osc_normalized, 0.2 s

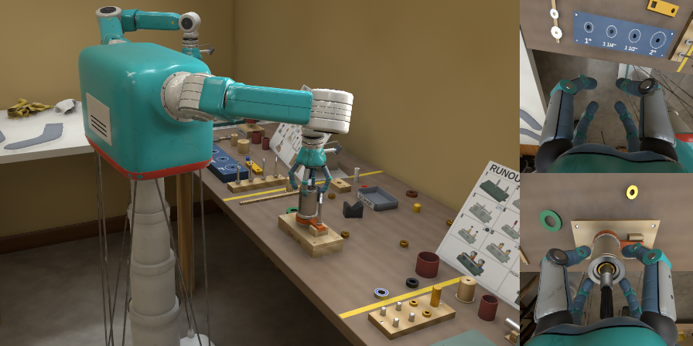R 363 -311 155, -1 0 -100, -79 -61 1, 62, tips 0 -37 123, 37 0 123, 0 38 123, -38 0 123. L 352 396 324, 0 0 -100, 73 -68 0, 40, tips 0 27 123, 27 0 123, 0 -26 123, -27 0 123. Base. Camera -548 -1395 771, 52 76 -38, 83 -55 3

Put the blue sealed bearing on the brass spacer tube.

[0.001, -0.004, 0.208, 0.000, 0.000, 0.000, -0.08, 0.000, -0.007, 0.000, 0.000, 0.000, 0.000, 0.000, 0.000, 0.000, 0.000, 0.000, 0.000, 0.000, 0.000, 0.000, 0.000, 0.000, 0.000, 0.37, 0.000, 0.000, 0.000, 0.000, 0.000, 0.000, 0.000, 0.000, 0.000, 0.000, 0.000, 0.000, 0.000, 0.000, 0.000]
